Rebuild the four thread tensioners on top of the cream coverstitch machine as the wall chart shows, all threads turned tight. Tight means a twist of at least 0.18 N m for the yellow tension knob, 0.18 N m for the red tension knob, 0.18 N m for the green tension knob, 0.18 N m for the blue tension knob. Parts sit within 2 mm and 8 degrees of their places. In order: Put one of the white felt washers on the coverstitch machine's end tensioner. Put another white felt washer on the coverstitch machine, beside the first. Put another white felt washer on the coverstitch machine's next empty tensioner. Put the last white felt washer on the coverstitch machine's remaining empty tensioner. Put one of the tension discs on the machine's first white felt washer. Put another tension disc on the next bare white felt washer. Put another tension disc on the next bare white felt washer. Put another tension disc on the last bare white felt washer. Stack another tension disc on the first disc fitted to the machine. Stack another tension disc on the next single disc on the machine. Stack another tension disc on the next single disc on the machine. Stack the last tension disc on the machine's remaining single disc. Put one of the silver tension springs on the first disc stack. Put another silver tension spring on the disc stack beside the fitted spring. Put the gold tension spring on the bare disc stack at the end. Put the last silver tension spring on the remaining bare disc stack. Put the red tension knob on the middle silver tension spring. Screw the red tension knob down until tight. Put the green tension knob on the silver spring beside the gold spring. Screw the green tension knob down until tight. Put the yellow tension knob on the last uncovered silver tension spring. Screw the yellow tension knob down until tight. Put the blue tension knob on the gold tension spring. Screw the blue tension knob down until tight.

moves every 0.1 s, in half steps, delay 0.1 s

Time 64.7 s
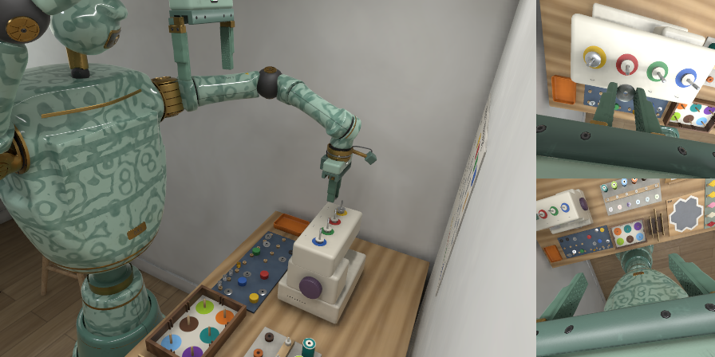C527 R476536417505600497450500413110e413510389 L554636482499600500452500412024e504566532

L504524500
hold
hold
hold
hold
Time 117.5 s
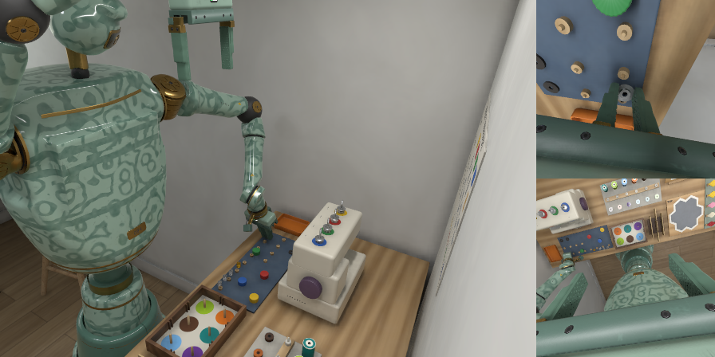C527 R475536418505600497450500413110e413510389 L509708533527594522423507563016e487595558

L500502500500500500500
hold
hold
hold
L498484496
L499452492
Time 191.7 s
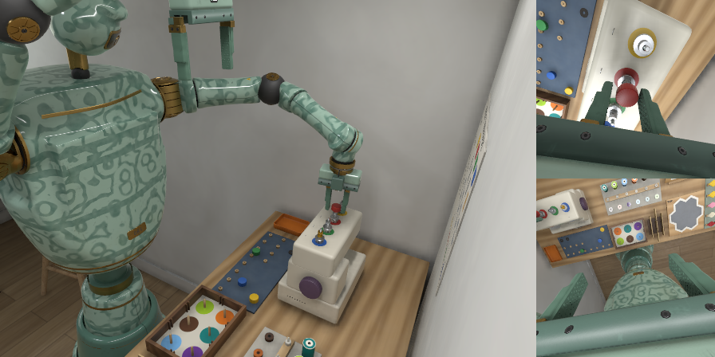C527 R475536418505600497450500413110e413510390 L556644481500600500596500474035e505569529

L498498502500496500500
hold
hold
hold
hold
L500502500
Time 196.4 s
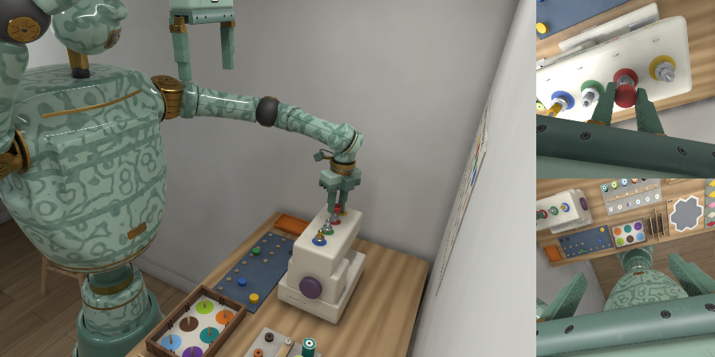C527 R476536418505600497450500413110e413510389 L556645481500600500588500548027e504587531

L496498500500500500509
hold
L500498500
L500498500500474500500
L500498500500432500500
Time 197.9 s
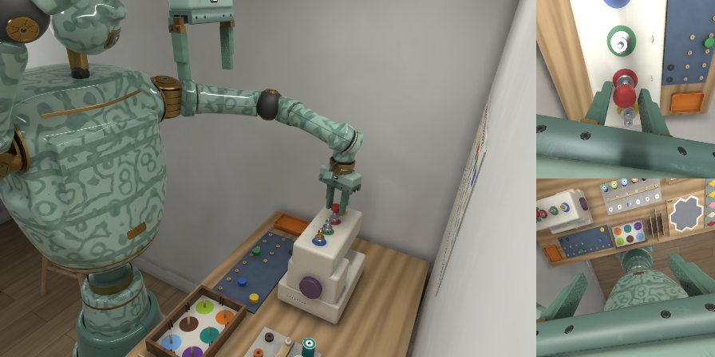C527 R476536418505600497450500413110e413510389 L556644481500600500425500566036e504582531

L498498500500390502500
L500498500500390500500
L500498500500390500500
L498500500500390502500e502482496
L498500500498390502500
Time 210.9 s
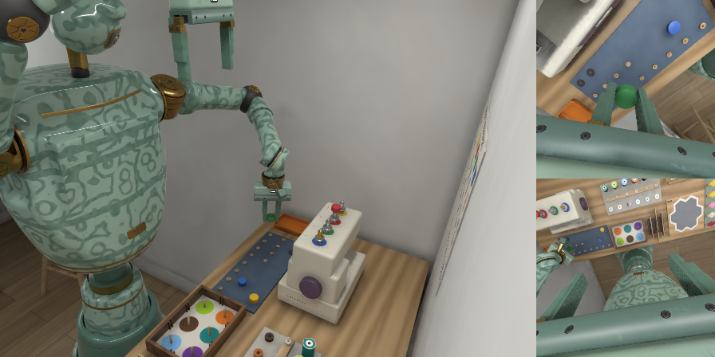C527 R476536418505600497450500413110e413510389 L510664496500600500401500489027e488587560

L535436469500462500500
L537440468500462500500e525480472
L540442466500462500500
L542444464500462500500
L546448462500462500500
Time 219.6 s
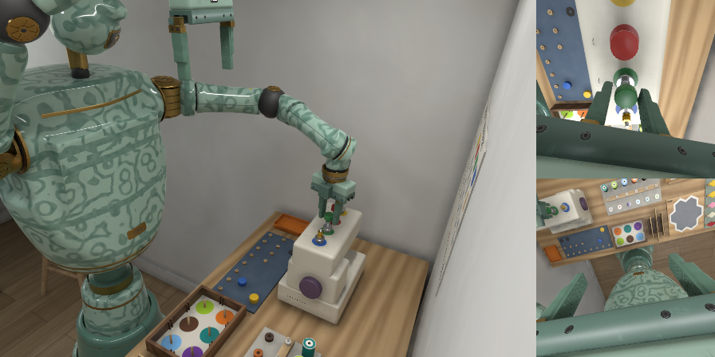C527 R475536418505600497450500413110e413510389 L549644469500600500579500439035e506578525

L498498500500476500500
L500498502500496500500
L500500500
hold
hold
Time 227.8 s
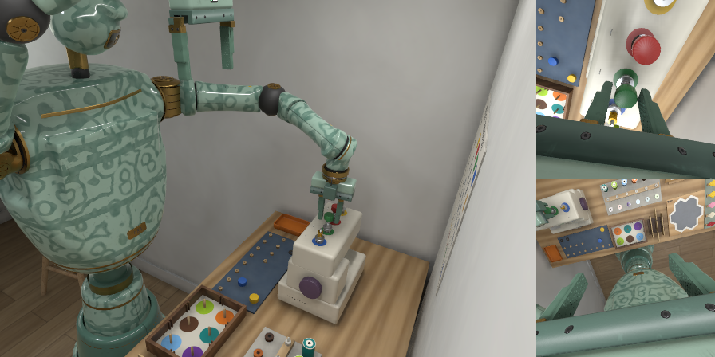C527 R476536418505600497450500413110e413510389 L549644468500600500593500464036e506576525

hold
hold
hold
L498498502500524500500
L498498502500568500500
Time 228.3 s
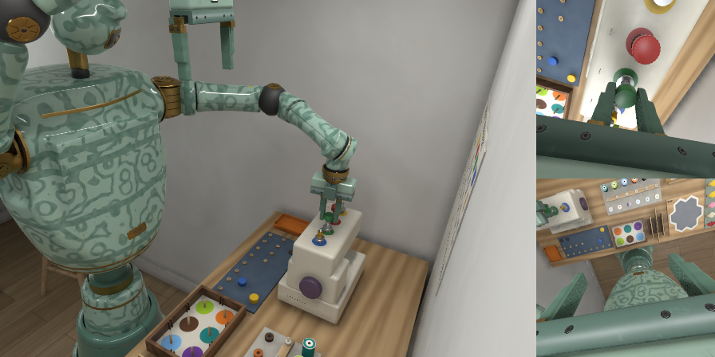C527 R476536417505600497450500413110e413510389 L549644468500600500593500462027e506576525

L498498500500598500500
L498498500500608498500
L498498500500610498500
L498498500500612498500
L498498500500610498500
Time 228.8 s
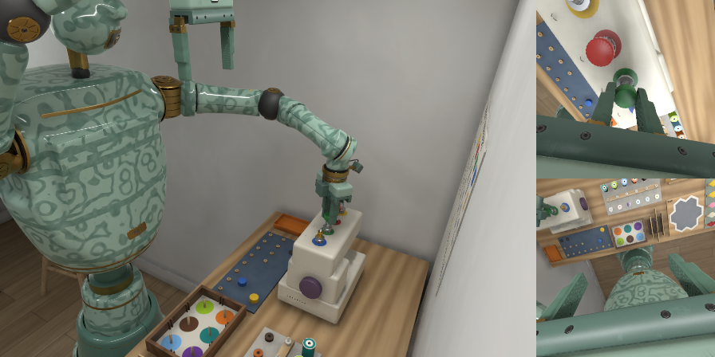C527 R476536418505600497450500413110e413510389 L549644468500600500528500404027e506579525

L498498500498610498500
L498498500500610500500
L498498500500608500500
L498498500500610498500
L498498500500612498500e498506504
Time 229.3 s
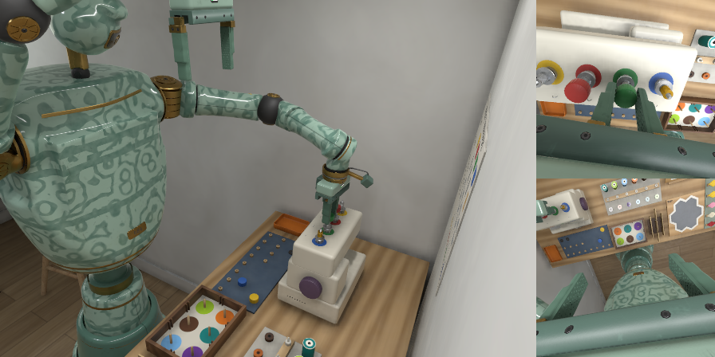C527 R476536418505600497450500413110e413510389 L549644468500600500434500425027e506584525

L498498500500612498500
L498498500500610498500
L498498500500610498500
L498498500498610498500
L498498500498610498500
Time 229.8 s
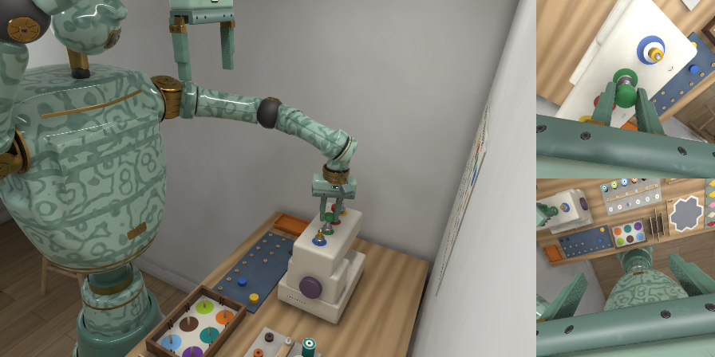C527 R476536417505600497450500413110e413510389 L549644468499600500401499516027e505586525

L498498500498610496500
L498498500498610496500
L498498500498610496500
L498498500498610498500
L498498500498610498500
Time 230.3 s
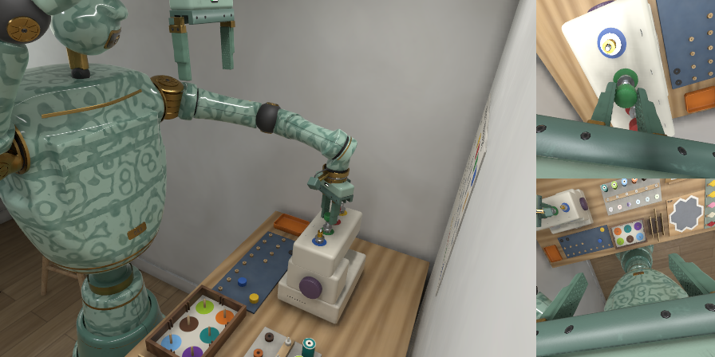C527 R476536417505600497450500413110e413510389 L549644468500600501461499592027e505590525

L498498500498608498500
L498498500498610498500
L498496500498610498500
L498496500498610498500
L498496500498610498500
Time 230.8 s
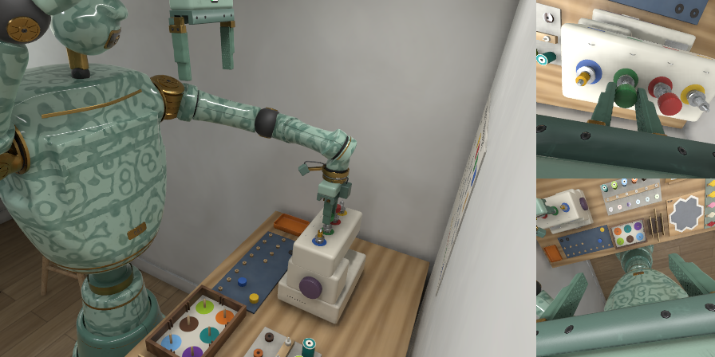C527 R476536417505600497450500413110e413510389 L549644468500600500557500582027e504594524

L498496500498610498500
L498496500500586498500
L498496500500544498500
hold
hold
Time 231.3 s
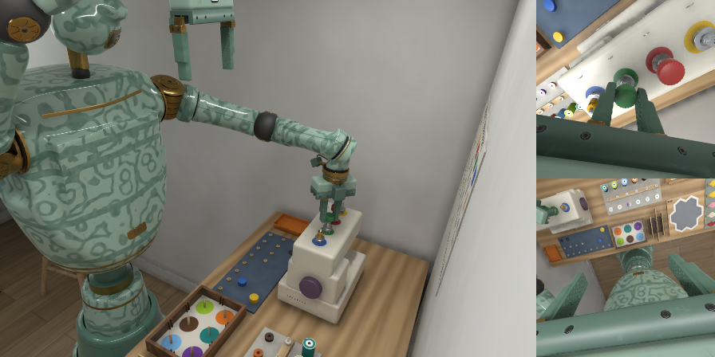C527 R476536418505600497450500413110e413510389 L549644468500600500596500527027e503597523

L498496500500500498510
L498496500500500498509
hold
hold
L500500502500492500500
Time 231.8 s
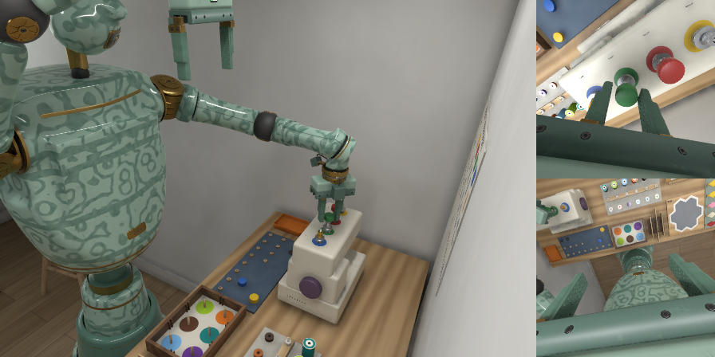C527 R475536418505600497450500413110e413510389 L549644468500600500596500527036e503597523

L500500500500454500500
L500500500500414502500
L500500500500394502500
L500498502500390502500
L500498502500390500500
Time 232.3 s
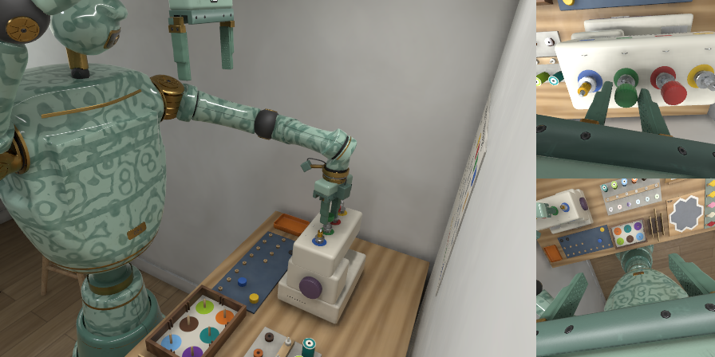C527 R475536418505600497450500413110e413510389 L549644468500600500563500578036e504595524

L498498500500390500500
L498500500500390502500
L498498500500390502500
L498500500500390500500
L500498500500390500500e504480504
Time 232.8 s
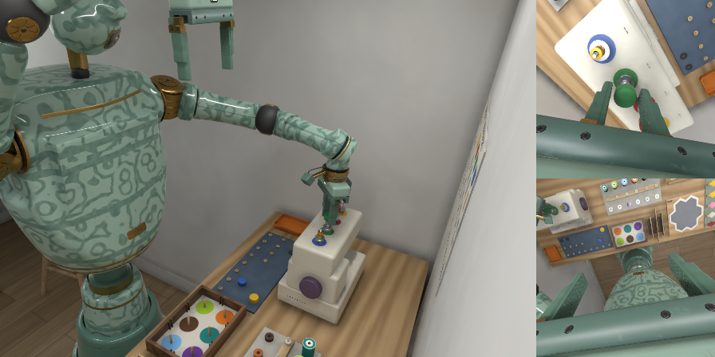C527 R476536418505600497450500413110e413510389 L549644468500600500468500595036e504592525

L500498500500392502500
L500498500500390502500
L498500500500390502500
L498498500500390500500
L498498500500390500500
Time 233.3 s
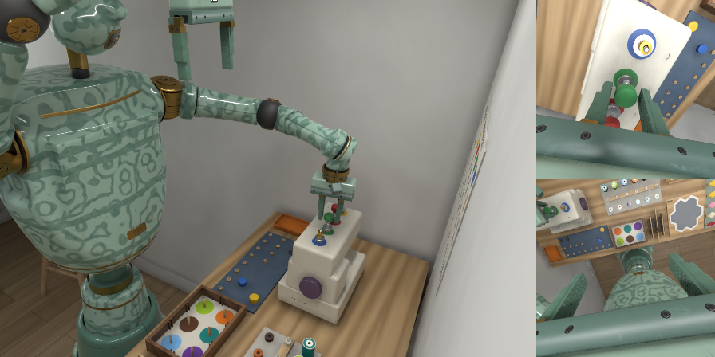C527 R476536418505600497450500413110e413510389 L549644468500600500403500524036e505587525

L500498500500390500500
L500500502500390502500
L500500502498390502500
L498498500498390502500
L498498500500390502500
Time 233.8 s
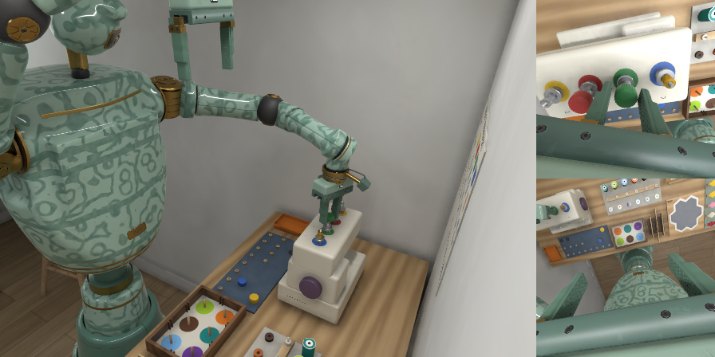C527 R476536418505600497450500413110e413510389 L549644468500600500435500424036e506584526

L498498500500390502500
L498500500500392500500
L500498500500392500500
L500498502500390502500
L500498500500390502500
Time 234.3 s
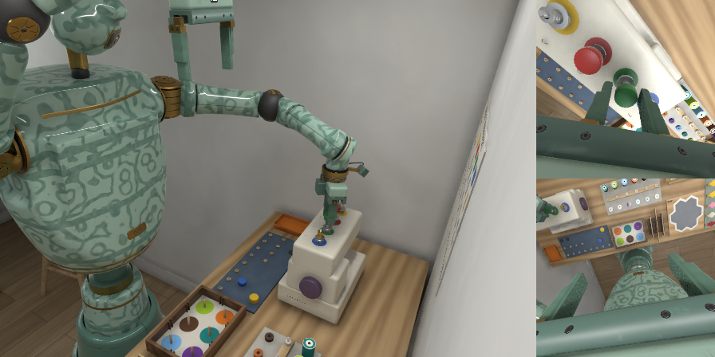C527 R476536418505600497450500413110e413510389 L549644468500600500519500402036e506581525

L498500500500390500500
L498498500500390500500e500478502
L498498502500398500500
L500498500500436500500
L500500500498476500500
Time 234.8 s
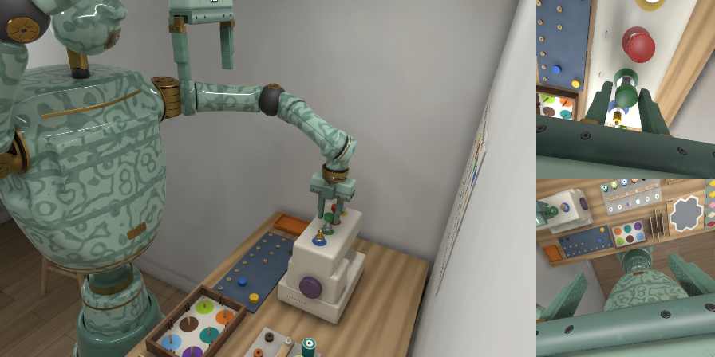C527 R475536418505600497450500413110e413510389 L549644468500600500591500459036e506576525

hold
L498500502500500500500
hold
L500498500
hold
L500498500500500500481
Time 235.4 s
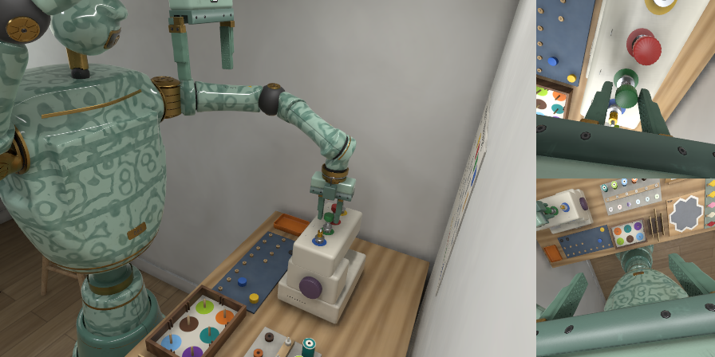C527 R476536418505600497450500413110e413510390 L549644469500600500593500464036e506576525

hold
hold
hold
L498500500500508500500
L498500500500546500500
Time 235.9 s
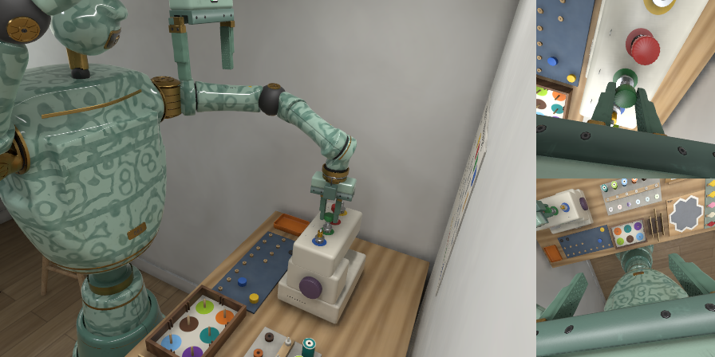C527 R476536418505600497450500413110e413510390 L549644468500600500593500463026e506576525

L498500500500586500500
L498498500500606500500
L498498500500608498500
L496498500500610498500
L496498500500610498500
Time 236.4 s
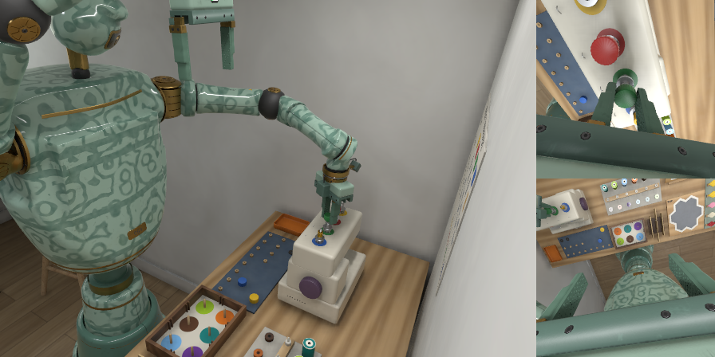C527 R476536417505600497450500413110e413510389 L549644468500600500537500407026e506579525

L496498500500610498500
L496498500500610498500
L496498500500610498500
L496498502500612498500
L496498502500612498500
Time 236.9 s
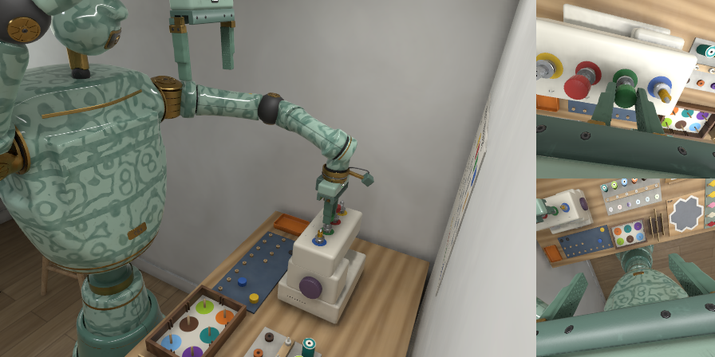C527 R476536417505600497450500413110e413510389 L549644468500600500441500419026e506583525

L498498502500610498500e498508502
L498498502500608498500
L498498502500610498500
L498498502500610498500
L498498502500610496500
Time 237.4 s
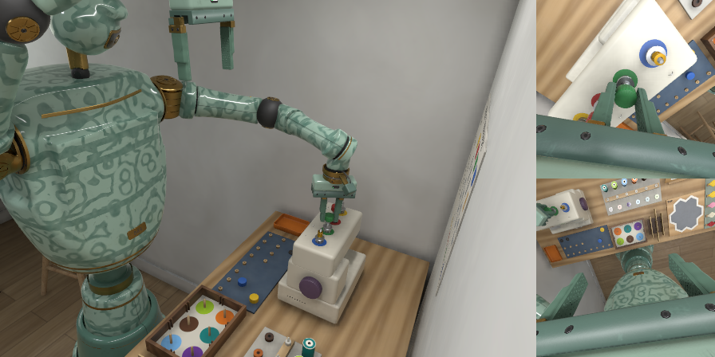C527 R476536417505600497450500413110e413510389 L549644468499600500400499506026e505586525

L500498502500610496500
L500498502500610496500
L500498502500608496500
L500498502498610496500
L500498502498610498500
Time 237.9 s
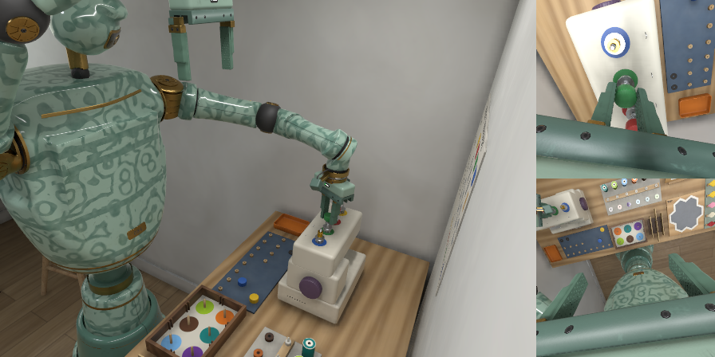C527 R476536417505600497450500413110e413510389 L549644468499600501452499587026e505590524

L500498500498610498500
L500498500498610498500
L500498500498610498500
L500498500498610498500
L500496500498610498500e498506502
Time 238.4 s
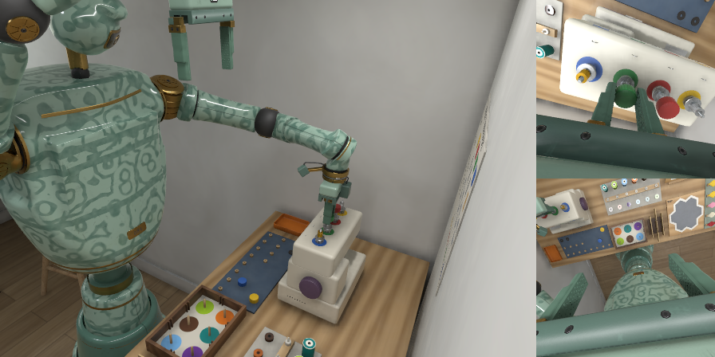C527 R476536418505600497450500413110e413510389 L549644469500600501549499587026e504594524

L500496500498610498500
L500496498498602498500
L500496498498564498500
L500496498498524498500
hold
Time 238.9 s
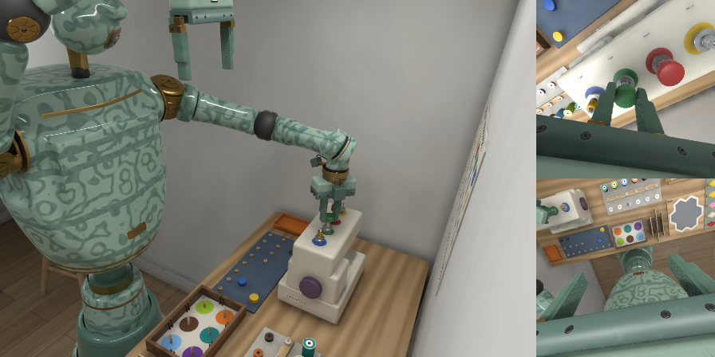C527 R476536418505600497450500413110e413510389 L549644469500600500596500527026e503596523

L500496498500500500500
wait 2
L500496498500500500510
L500496498500500500509
L498498500
hold
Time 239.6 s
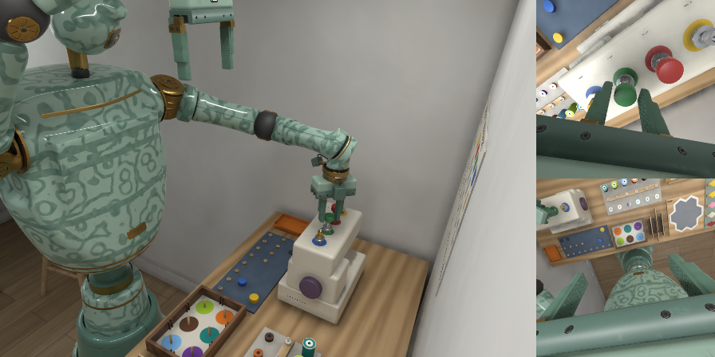C527 R476536418505600497450500413110e413510389 L549644468500600500597500526035e503596523

L498500502500492500500
L500500500500454500500
L500498500500414500500
L498498500500394500500
L498498500500392502500
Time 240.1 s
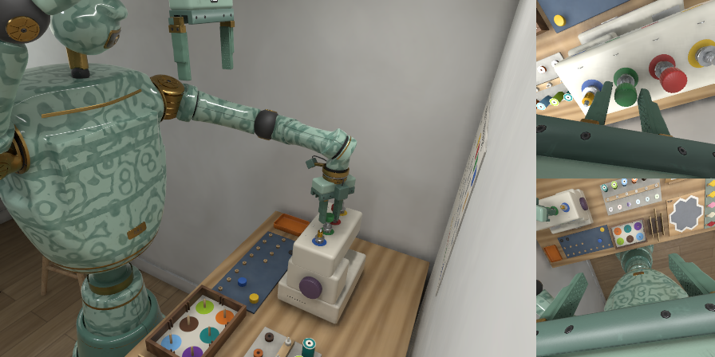C527 R476536418505600497450500413110e413510389 L549644468500600500583500556035e504595524

L498500500500390502500
L500500502500390502500
L500498500500390500500
L498498500500390500500
L498498500500390500500
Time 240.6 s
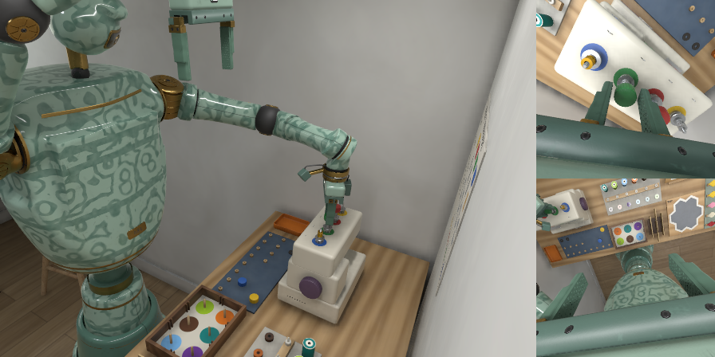C527 R476536418505600497450500413110e413510389 L549644468500600500498500600035e504592525

L500500502500390502500
L500500500500390502500
L500498500500390502500
L498498500500392500500
L498498500500390500500
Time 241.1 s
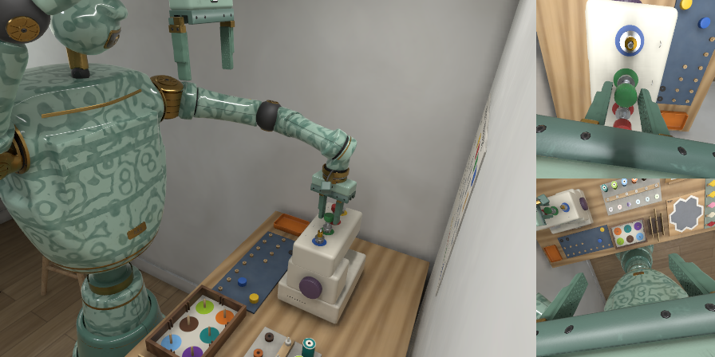C527 R476536418505600497450500413110e413510389 L549644469500600500410500543035e505588525

L498500500498388502500
L500500500498390502500
L500498500500390502500
L498498502500390502500
L498498500500390500500
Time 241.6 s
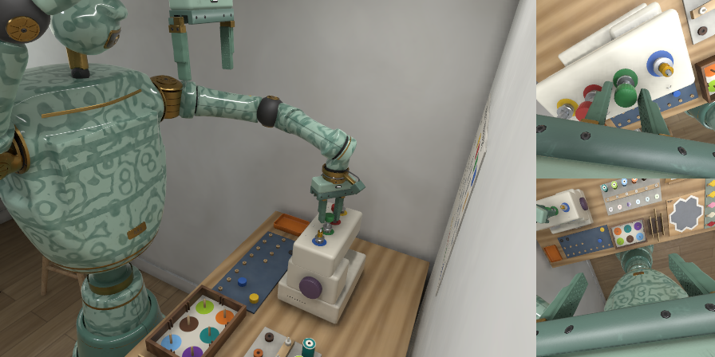C527 R476536418505600497450500413110e413510389 L549644468500600500411500455035e505585525

L498500502500390502500
L500498500500390502500
L500498500500390502500
L498498500500390500500e502480500
L498500500500390500500
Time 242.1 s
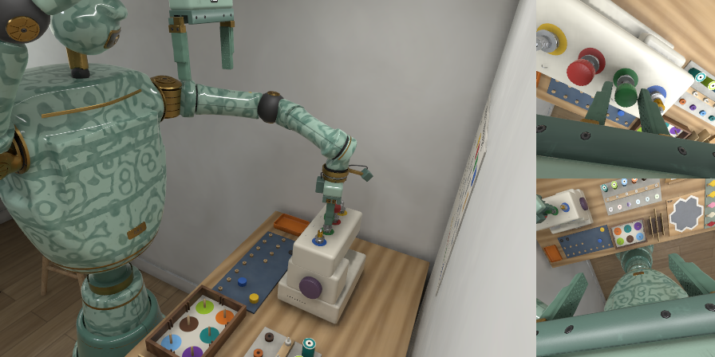C527 R476536418505600497450500413110e413510389 L549644468500600500491500400035e506582525

L500498500500392500500
L500498500500390502500
L500498500498390502500
L498500502498398500500
L498498502500434500500
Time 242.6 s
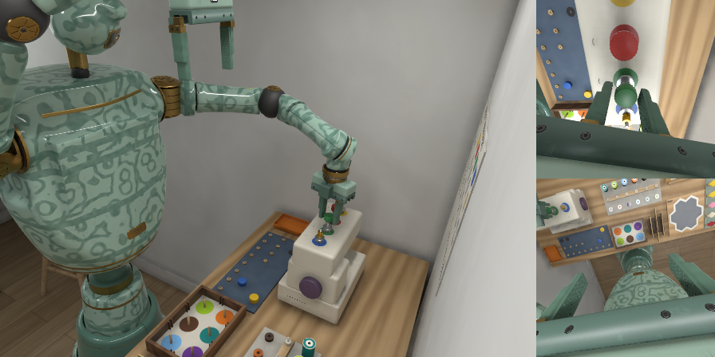C527 R476536417505600497450500413110e413510389 L549644468500600500579500439035e506577525

hold
L500498500500496500500
L500500500
L500500500500500500482
hold
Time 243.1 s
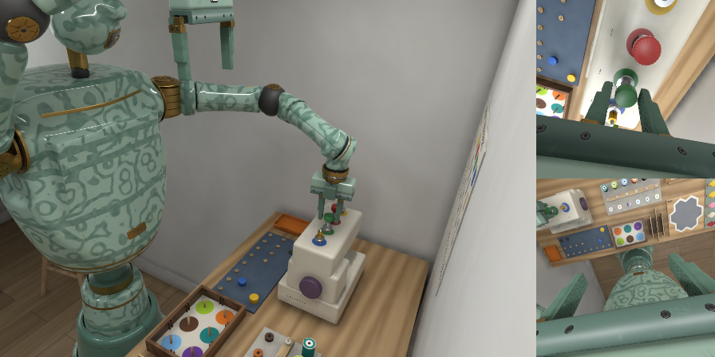C527 R476536418505600497450500413110e413510389 L549644469500600500593500464035e506576525

hold
hold
L498498500500508500500
L498498500500546500500
L498498500500586498500
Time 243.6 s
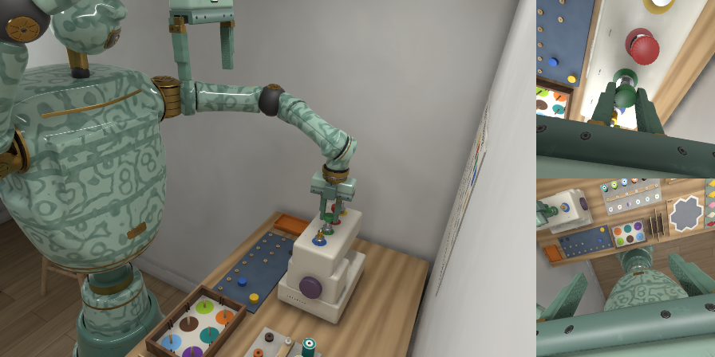C527 R476536418505600497450500413110e413510389 L549644469500600500591500459026e506577525

L498498500500606498500
L498498500500610498500
L496498500500612498500
L496498500500610498500
L496498500500610498500e500510500
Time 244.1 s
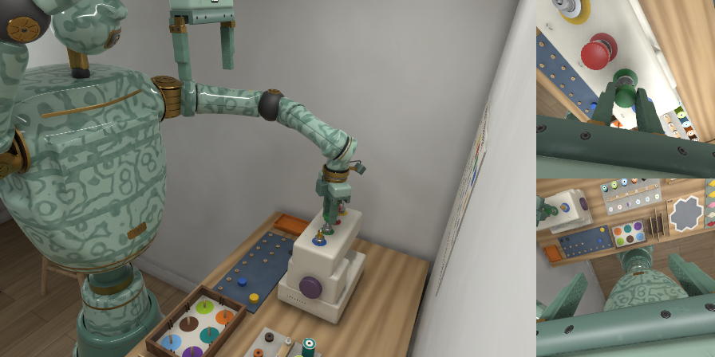C527 R476536417505600497450500413110e413510389 L549644468500600500518500402026e506580525

L496498500500610498500
L496498502500610500500
L496498502500610500500
L496498502500610498500
L498498502500612498500
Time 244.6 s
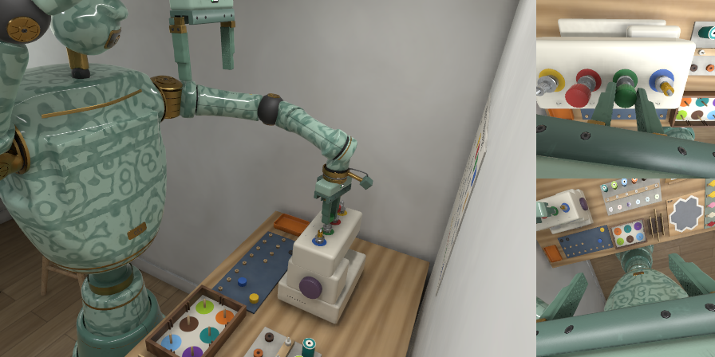C527 R476536417505600497450500413110e413510389 L549644468500600500427500432026e506584525

L498498502500612498500
L498498502500610498500
L498498502500610498500
L498498502500612496500
L500498502500610496500e498506502
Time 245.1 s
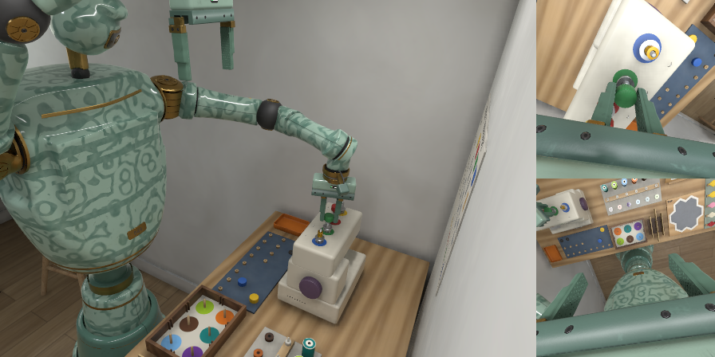C527 R476536417505600497450500413110e413510389 L549644468499600500404499526026e505588525

L500498502500612496500
L500496502498612496500
L500496502498610496500
L500496502498608496500
L500496500498606498500
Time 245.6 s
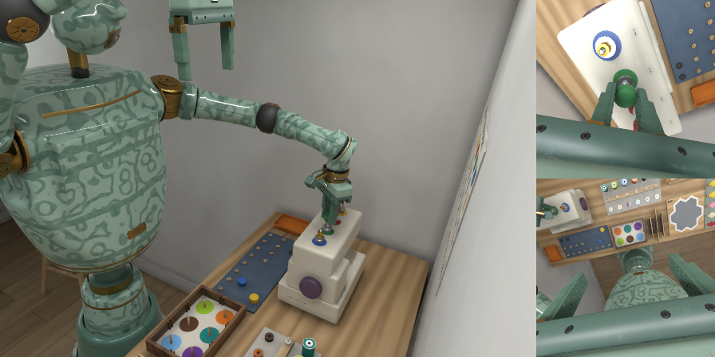C527 R476536417505600497450500413110e413510389 L549644468499600501471499596026e505590524

L500496500498590498500
L500496500498568498500
L500496500498538500500
hold
L500496500498504500500
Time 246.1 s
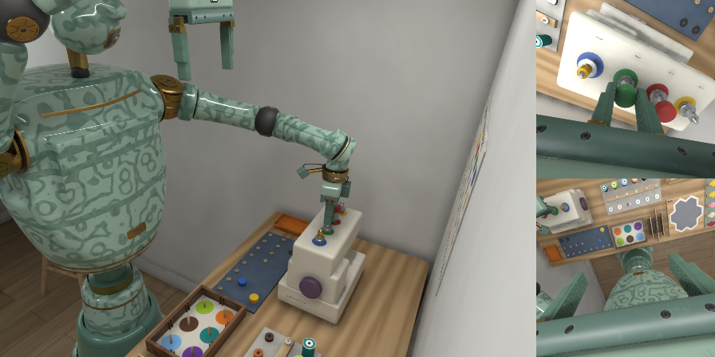C527 R475536417505600497450500413110e413510389 L549644469500600501529499596026e504593524

hold
L500496500498504500510
L500496500498502500509
hold
hold
L498496500
